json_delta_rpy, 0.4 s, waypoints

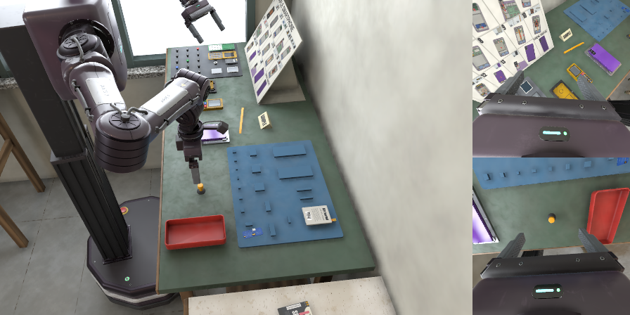R 283 -277 124, 0 0 -100, -15 -99 0, 110. L 451 294 219, 41 -58 -71, -81 -58 0, 110. Base. Camera 232 -1050 947, 15 67 -72, 97 -24 -2

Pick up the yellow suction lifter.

{"right": {"position": {"x": -1.4, "y": 0.2, "z": -7.7}}, "left": {"position": {"x": -1.1, "y": -0.3, "z": -1.2}, "rotation": {"roll": 0.1, "pitch": 0.0, "yaw": 0.0}}}
